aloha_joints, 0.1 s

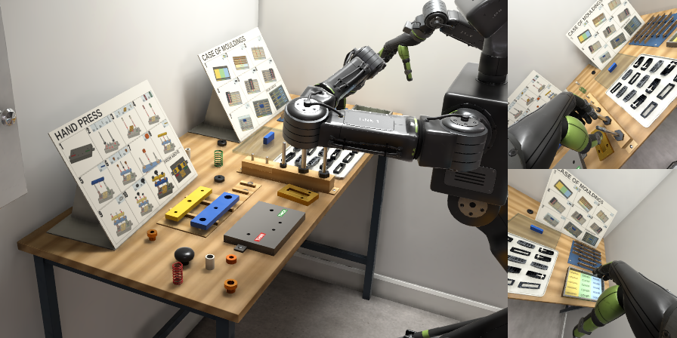R joints 93 99 -63 130 -100 89 -130, 342 -419 231, 1 0 -100, 94 -34 1, 96, tips 15 -12 123, 21 106 124, 4 106 125, -13 107 122, -28 104 102. L joints 93 21 -76 121 62 -98 81, 403 -13 186, 1 1 -100, -97 25 0, 23, tips 15 -28 124, 21 -66 125, 4 -66 125, -12 -67 122, -27 -69 109. Torso joints 341. Base. Camera -113 1522 828, 39 -81 -43, -90 -44 2
[1.618, 0.358, -1.323, 2.110, 1.089, -1.712, 1.407, 0.24, 0.015, -0.028, 0.124, 0.021, -0.066, 0.125, 0.004, -0.066, 0.125, -0.012, -0.067, 0.122, -0.027, -0.069, 0.109, 1.621, 1.726, -1.097, 2.277, -1.742, 1.558, -2.273, 1.00, 0.015, -0.012, 0.123, 0.021, 0.106, 0.124, 0.004, 0.106, 0.125, -0.013, 0.107, 0.122, -0.028, 0.104, 0.102, 0.341, 0.000, 0.000, 0.000]

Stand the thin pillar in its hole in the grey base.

[1.579, 0.358, -1.358, 2.126, 1.036, -1.694, 1.425, 0.25, 0.015, -0.027, 0.124, 0.021, -0.066, 0.126, 0.004, -0.066, 0.125, -0.012, -0.067, 0.122, -0.027, -0.069, 0.109, 1.620, 1.728, -1.097, 2.277, -1.742, 1.558, -2.275, 1.00, 0.015, -0.012, 0.123, 0.021, 0.106, 0.124, 0.004, 0.106, 0.125, -0.013, 0.107, 0.122, -0.028, 0.104, 0.102, 0.341, 0.000, 0.000, 0.000]
